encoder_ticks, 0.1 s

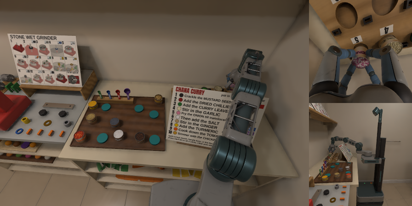R joints 22 1 64 33 0 68 -52, 777 -292 942, 24 -10 -97, 84 51 16, 46, tips 0 -32 156, 33 0 156, 0 33 157, -32 0 157. Torso joints 595. Base. Head 5 48. Camera 19 170 1566, 67 6 -74, 9 -100 0
2295,2055,2772,2421,2048,2827,1451,46,0,-32,156,33,0,156,0,33,157,-32,0,157,595,0,0,2048,2106,2594

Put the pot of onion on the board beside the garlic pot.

2298,2056,2775,2446,2032,2802,1463,32,0,-21,152,12,0,147,1,12,148,-13,0,149,595,0,0,2048,2104,2593
